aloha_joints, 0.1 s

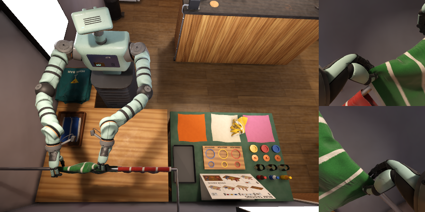R joints 91 29 -53 47 60 -67 60, 736 -120 583, 41 0 -91, 91 -1 41, 31, tips 13 18 105, 18 61 106, 3 62 105. L joints 89 30 -50 55 59 -66 65, 721 85 610, 46 -13 -88, -88 0 -47, 0, tips 14 -36 102, 18 -47 104, 4 -46 104. Torso joints 455. Base. Camera 758 316 1495, -37 4 -93, 0 100 4
[1.560, 0.531, -0.868, 0.966, 1.028, -1.160, 1.132, 0.00, 0.014, -0.036, 0.102, 0.018, -0.047, 0.104, 0.004, -0.046, 0.104, 1.581, 0.510, -0.929, 0.828, 1.056, -1.178, 1.044, 0.39, 0.013, 0.018, 0.105, 0.018, 0.061, 0.106, 0.003, 0.062, 0.105, 0.455, 0.000, 0.000, 0.000]

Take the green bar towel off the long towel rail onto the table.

[1.560, 0.532, -0.868, 0.967, 1.028, -1.160, 1.133, 0.00, 0.014, -0.045, 0.098, 0.017, -0.041, 0.102, 0.004, -0.043, 0.103, 1.576, 0.506, -0.931, 0.820, 1.049, -1.167, 1.039, 0.39, 0.013, 0.018, 0.105, 0.018, 0.061, 0.105, 0.003, 0.062, 0.106, 0.455, 0.000, 0.000, 0.001]
